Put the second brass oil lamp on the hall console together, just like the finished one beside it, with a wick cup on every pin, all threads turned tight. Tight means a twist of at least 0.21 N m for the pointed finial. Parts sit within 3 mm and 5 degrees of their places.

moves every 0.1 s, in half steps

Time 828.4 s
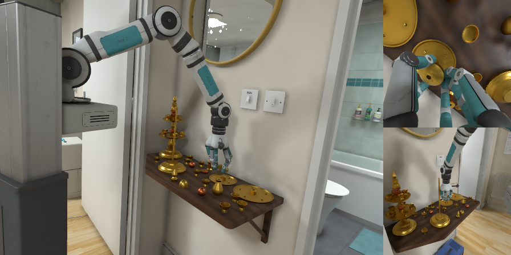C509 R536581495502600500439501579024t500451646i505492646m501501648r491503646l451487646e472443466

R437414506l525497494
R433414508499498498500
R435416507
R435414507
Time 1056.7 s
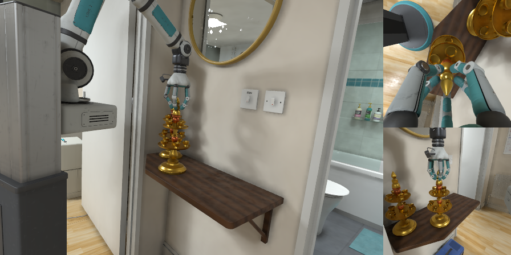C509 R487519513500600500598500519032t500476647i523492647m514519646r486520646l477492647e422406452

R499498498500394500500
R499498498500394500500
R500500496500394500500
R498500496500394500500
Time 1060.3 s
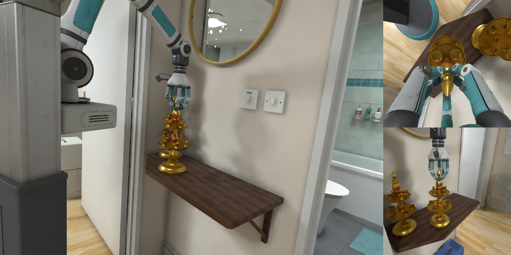C509 R487519513500600500593500536023t500481646i517494646m511516646r488516646l483494646e422406452

R503498497500608500500
R501498497500608500500
R501496497500606500500t500510495m494491494r507489494l513505493
R503496497500606500500
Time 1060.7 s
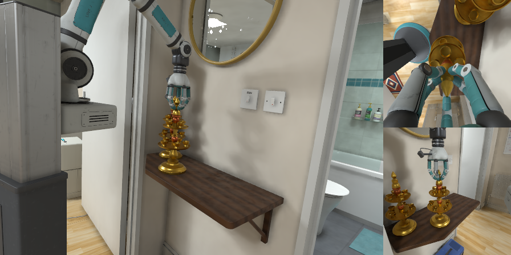C509 R487519513500600500591500459022t500481646i517494646m510516646r488515646l483493646e422406452

R503498497500608500500
R501498497500608500500
R501496497500606500500
R500496496499606498500
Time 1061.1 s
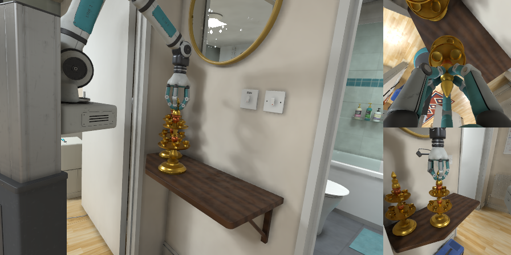C509 R487519513499600500534500406023t500481646i517494646m511516646r488516646l482494646e422406453

R500498496499608498500t500509496i489506494m494491495r507489494l512504494
R500498496500608500500t500504498i495503497m497496498r503495497l506502497
R500496496500606500500t500499500i501500500m500501500r499500500l499500500
R500498496500578500500
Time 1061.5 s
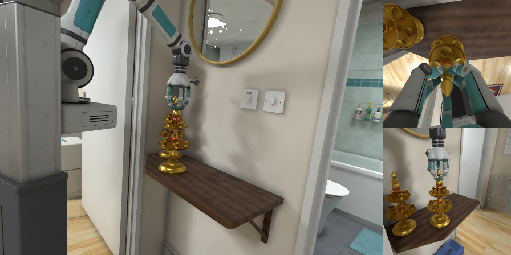C509 R487519513500600500466500406023t500481647i517494647m511516646r488516647l482494647e422406452

R501498497500536500500t500499500m500501500r500501500
Ri501500500m501501500r500501500l500500499
Rt500498500i502500500m502502500r499501500l499499500
Ri503499500m502502500r498502500l498498500
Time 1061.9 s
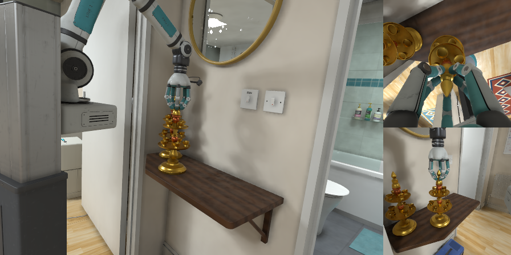C509 R487519513500600500443500418028t500479647i519493647m512518646r486518647l479494647e423406453

R499498498500484500500t500498500m501501500l498498500
R499498498500444500500
R499498498500408500500t500499500i502500500r500500499l499500500
R498498496502394499500m501500501
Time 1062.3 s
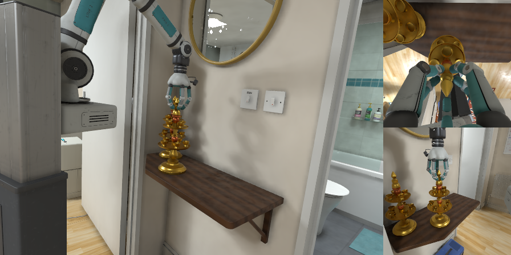C509 R487519513500600500487500401031t500477647i522493647m513519646r485519647l478492647e422406453

R498500496502394499500t500499500r501500500
R499500498500394500500
R499498498500392500500
R501498497500392500500
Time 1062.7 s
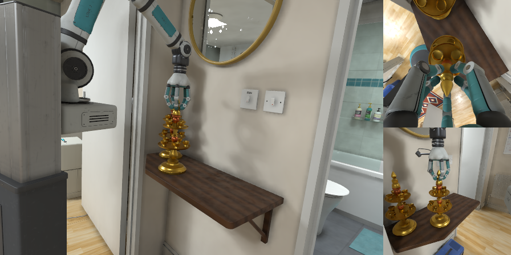C509 R487519513500600500562500421032t500476647i522493647m514519647r486520647l478493647e422406452

R501498497500394500500
R499498498500394500500
R499498498500394500500
R499500498500394500500
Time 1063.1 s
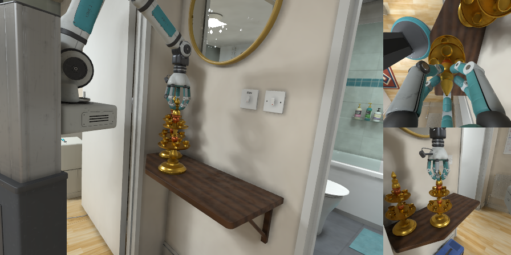C509 R487519513500600500599500488032t500476647i522493647m514519647r486520647l478493647e422406452

R501500497500392500500
R501498497500392500500
R499498498500394500500
R499498498500394500500
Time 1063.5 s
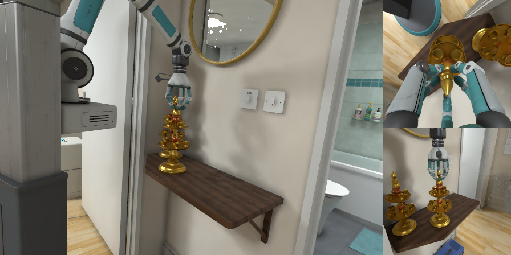C509 R487519513500600500578500563032t500476647i522493647m514519647r486520647l478493647e422406452

R499498498500392500500
R499498498500392500500
R499498498500394500500
R501500497500394500500
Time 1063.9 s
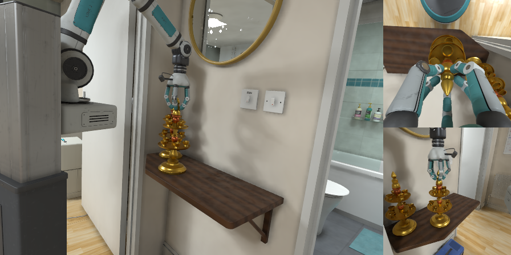C509 R487519513500600500509500600032t500476647i522493647m514519647r486520647l478493647e422406452

R500500496500394500500
R498498496500394500500
R499498498500392500500
R499498498500392500500
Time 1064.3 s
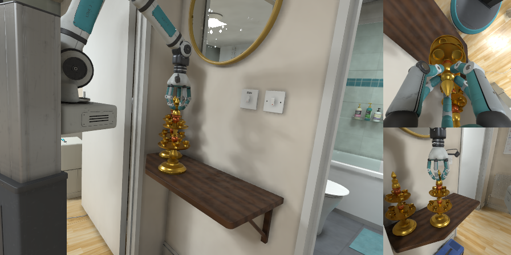C509 R487519513500600500443500582032t500476647i522493647m514519647r486520647l478493647e422406452

R499498498500394500500
R499498498500394500500
R501498497500394500500
R501500497500392500500t500502500i498501500m499498500r501498500l502501500
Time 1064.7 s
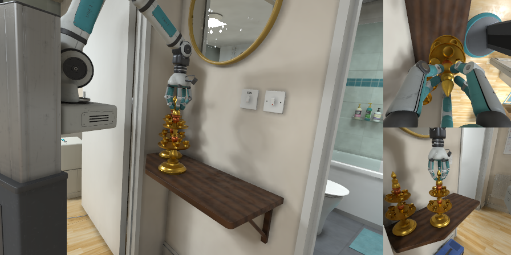C509 R487519513500600500400500508032t500476647i522493647m514519647r486520647l478493647e422406453

R499500498502392499500t500505500i495502500m497495500r503495500l505502500
R499498498502398499500t500505500
R498496496500434500500t500505500i495501500m496495500r503495500l506502500
R501498497500474500500t500501500i495501500m500499499r501499500l501500500
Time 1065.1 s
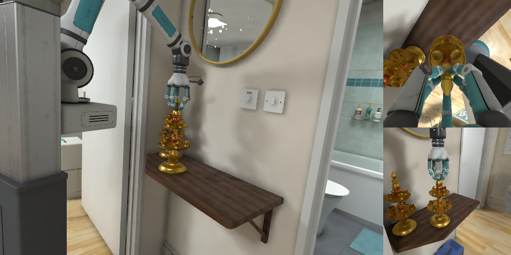C509 R487519513500600500413500450024t500480648i519494647m512517648r488516648l481493648e422406452

Rt500504498i495501498m496494497r504495497l506503497
Rt500511494i486504492m490485491r510487491l515506491
Rt500517490i478507485m485478484r515480484l523509484
Rt500516491i479506486m486479485r515481485l522508485
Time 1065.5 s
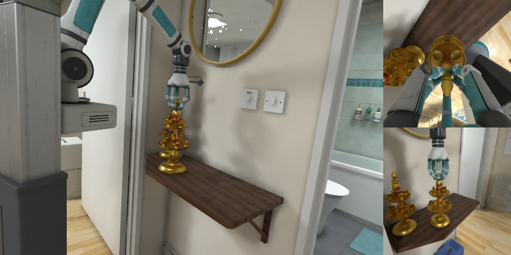C509 R487519513500600500413500450021t500482646i517495646m511516647r488515647l483494647e422406452

R499498498500506500500r514482486
R499496498500540500500t500513493i482505489m488482488r512484489l518508489
R501496497500580500500t500512494i483505490m488483489r511485490l517508490
R501498497500602500500t500513493i482505489m487482488r512484489l518508489
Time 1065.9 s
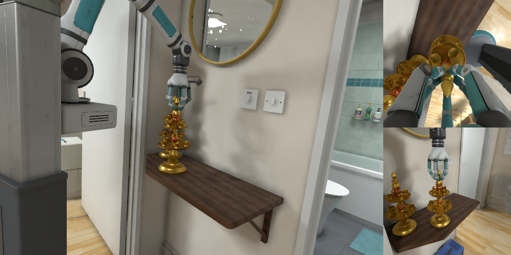C509 R487519513500600500403500477022t500482646i517495646m511516647r489515647l483494646e422406453

R499498498500606500500t500515491i479506486m485480485r514481486l521509486
R499498498500608500500t500517490i477507484m484478482r515479484l524509484
R499498498499608498500i476507484l524510484
R501496497499588498500
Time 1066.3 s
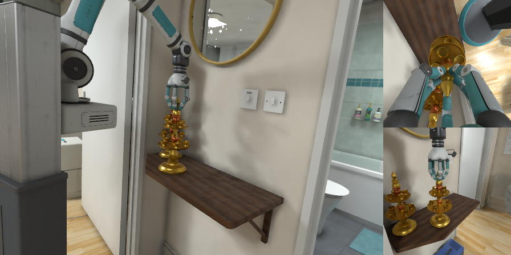C509 R487519513500600500416500554021t500482646i517495646m511516647r489515646l483494646e422406453

R501496497500560500500m484478483
R501496497502542499500
R501496497502534499500
R502496499500534500500
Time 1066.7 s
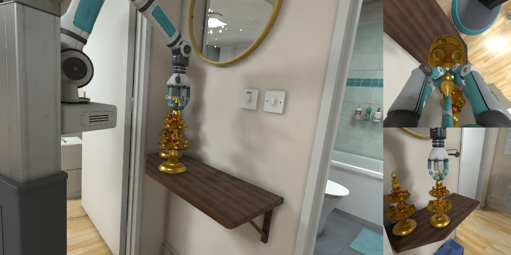C509 R487519513500600500443500582021t500482646i517495646m511516647r489515646l483494646e422406452

R502496499500534500500t500514492i480506487m486481486r513482487l520509487
R502496499500534500500t500517490i477507484m484478483r515479484l523510484
R501496497500534500500i476508484
R501496497500534500500m483478483
